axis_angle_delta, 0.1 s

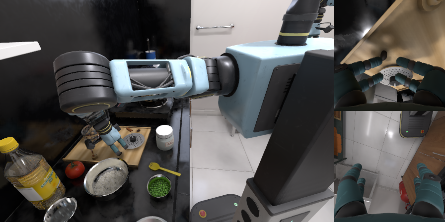R 331 -401 337, 0 0 -100, 0 100 0, 112, tips 19 -66 131, 19 66 131, -19 66 131, -19 -66 131. L 234 529 30, 12 -21 -97, 88 48 0, 23, tips 19 20 109, 19 -20 109, -19 -19 109, -19 19 109. Base. Camera -300 404 535, 83 -16 -54, -22 -97 -5

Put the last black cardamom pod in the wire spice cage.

right position: 0.0 0.0 0.0; rotation: 0.76 -0.65 0.00 0.1
left position: -0.6 -1.0 -0.1; rotation: 0.84 0.47 -0.28 4.8; gripper: 2.4; thumb: 0.0 0.0 0.0; index: 0.0 0.1 0.0; middle: 0.0 -0.1 0.0; ring: 0.0 0.0 0.0
base: 0.0 0.0 0.0
